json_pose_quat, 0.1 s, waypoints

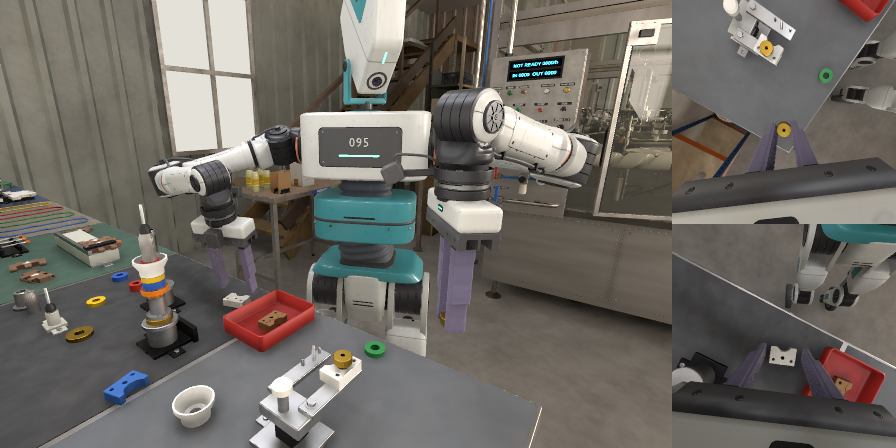R 342 -244 46, -21 2 -98, 9 100 0, 65. L 556 206 149, 0 0 -100, -96 -27 0, 25. Base. Camera 1008 165 405, -93 -24 -28, -25 97 -1
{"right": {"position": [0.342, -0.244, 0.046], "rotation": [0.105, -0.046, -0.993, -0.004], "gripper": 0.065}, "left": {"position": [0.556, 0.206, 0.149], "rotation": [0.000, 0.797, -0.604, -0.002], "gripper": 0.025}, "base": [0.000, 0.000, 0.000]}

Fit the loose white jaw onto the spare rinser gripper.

{"right": {"position": [0.342, -0.244, 0.019], "rotation": [0.104, -0.049, -0.993, -0.007], "gripper": 0.064}, "left": {"rotation": [-0.001, 0.800, -0.599, -0.002], "gripper": 0.000}}
